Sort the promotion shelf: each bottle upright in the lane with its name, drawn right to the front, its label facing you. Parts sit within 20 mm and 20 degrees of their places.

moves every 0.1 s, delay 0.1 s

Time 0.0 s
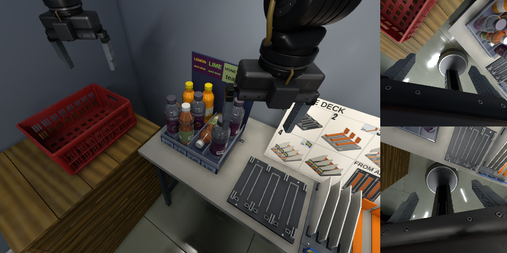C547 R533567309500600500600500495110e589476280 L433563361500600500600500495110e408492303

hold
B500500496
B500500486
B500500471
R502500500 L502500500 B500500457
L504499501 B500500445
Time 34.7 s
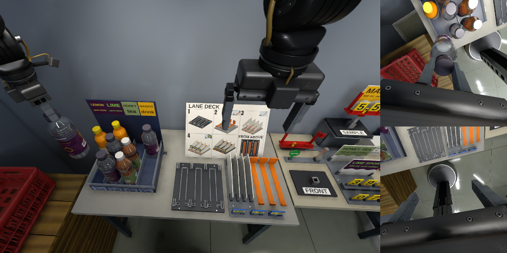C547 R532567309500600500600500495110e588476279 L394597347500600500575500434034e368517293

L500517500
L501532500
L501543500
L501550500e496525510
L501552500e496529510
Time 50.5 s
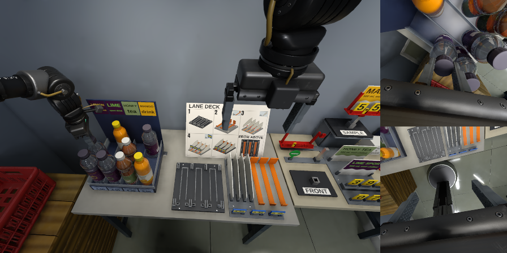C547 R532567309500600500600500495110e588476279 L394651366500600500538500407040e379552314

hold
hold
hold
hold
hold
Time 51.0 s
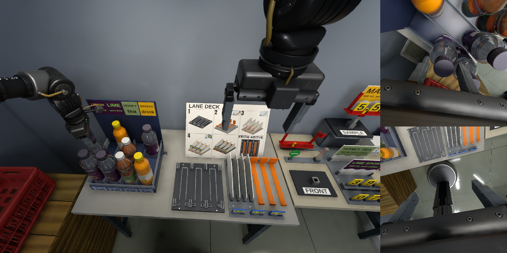C547 R533567309500600500600500495110e589476279 L394651365500600500538500407055e379552314

hold
hold
hold
hold
L500490500500499500500
L501480501501495499500
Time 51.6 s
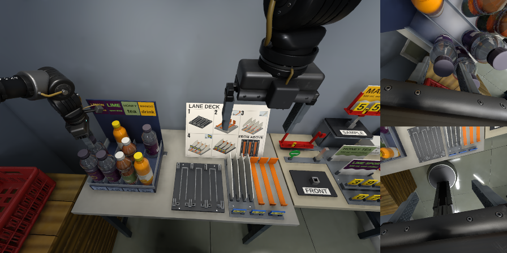C547 R533567309500600500600500495110e589476279 L394650365500600500538500408055e379551314

L505470506502480497500e495485495
L511468512503463495495e496489496
L522478525505454494500e507498505
L531494537506451495500e519509515
L537506544506452496500e532516523
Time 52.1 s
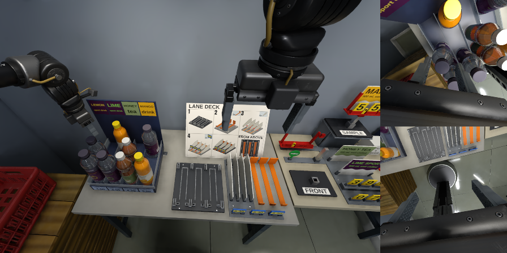C547 R533567309500600500600500495110e589476280 L402640375505600508583500444050e380549315

L536508544506454497500e534517524
L529507535506464498500e529514518
L520504523505475499500
L509502510503487500500
hold
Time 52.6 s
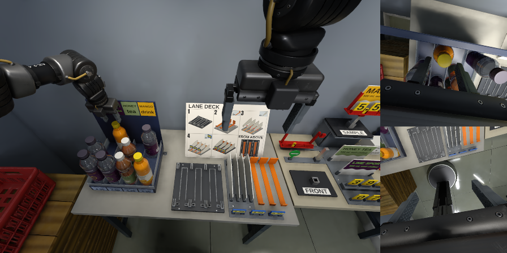C547 R532567309500600500600500495110e588476279 L414642389501598518600500495050e393555323

L499500500
hold
hold
L501505500
L500510499
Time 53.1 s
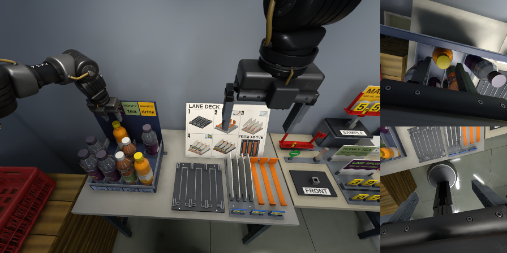C547 R532567309500600500600500495110e588476279 L414643390501598518600500496050e393555323

L500515499
L499516500
L499515500
L500513500500500500478
L501507500
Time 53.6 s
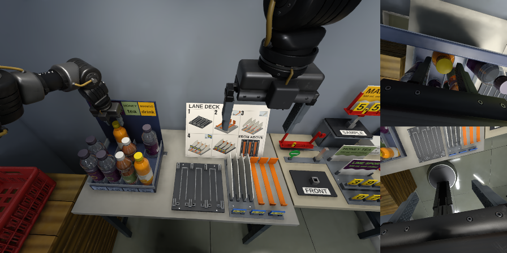C547 R533567309500600500600500495110e589476279 L414650390501598518600500496046e394560323

hold
L500500499
L500499499500501500500
L500491499499503499493
L500480500499507499504
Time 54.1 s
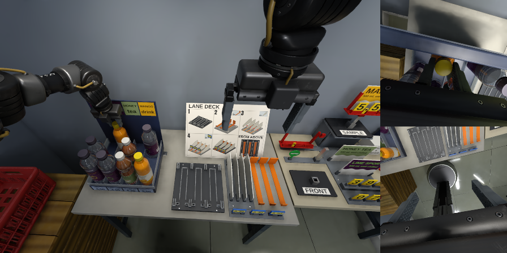C547 R532567309500600500600500495110e588476279 L414651389501598517600500494034e394560323

L500461501500512500500
L501445500501517500500
L501436499501520500500e491458493
L501435498501521500500e496458494
L502436498501521500500e499460494
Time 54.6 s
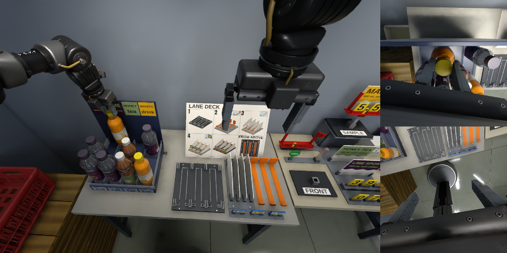C547 R532567309500600500600500495110e588476279 L414626389506598516594499466034e391544321

L504439498501521500500e502463494
L510441494501523500500e504459492
L518445487501526500500e505458491
L530454477501527500500e502463489
L539466470501527500500e499473489
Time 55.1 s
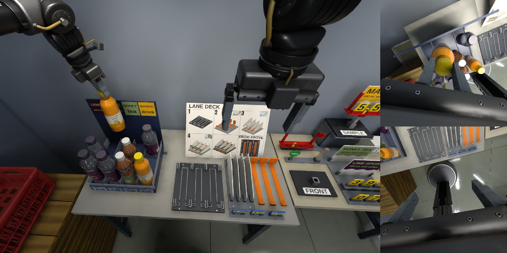C547 R533567309500600500600500495110e589476279 L421599384513598513573500431034e393525317

L545481464500525500500e498483492
L547490464500523500500e500490496
L548497464500521500500e502493498
L547499466500519500500e505495500
L538499472499515499500e507496502
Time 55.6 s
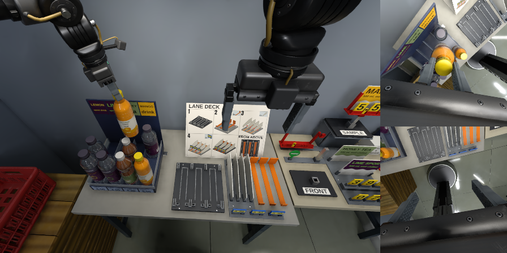C547 R533567309500600500600500495110e589476279 L441595369516598508544500410034e393520315

L526498480500510499500
L513498489500506500500
hold
hold
L500498501
